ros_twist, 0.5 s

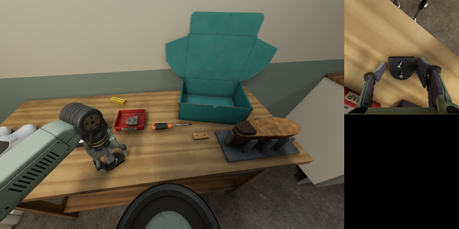R 464 209 18, 0 0 -100, -61 79 0, 76. Base. Head -4 46. Camera 236 -5 498, 69 -5 -72, -7 -100 0

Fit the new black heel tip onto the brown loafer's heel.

twist: {linear: {x: 0.000, y: -0.001, z: -0.001}, angular: {x: 0.00, y: 0.00, z: 0.00}}
gripper: {position: 0.050}
cmd_vel: {linear: {x: 0.000, y: 0.000}, angular: {z: 0.000}}
head: {pan: 0.00, tilt: 0.00}
